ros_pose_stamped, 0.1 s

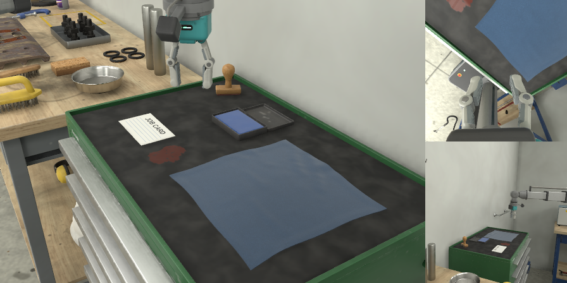R 348 -698 201, 0 0 -100, -65 -76 0, 35. Camera -209 -405 448, 75 -44 -49, -51 -86 -1
pose: {position: {x: 0.3482, y: -0.6984, z: 0.2012}, orientation: {x: 0.937, y: -0.349, z: -0.002, w: 0.002}}
gripper: {position: 0.0348}

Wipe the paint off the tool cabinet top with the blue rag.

pose: {position: {x: 0.3567, y: -0.7020, z: 0.2010}, orientation: {x: 0.934, y: -0.357, z: -0.002, w: 0.002}}
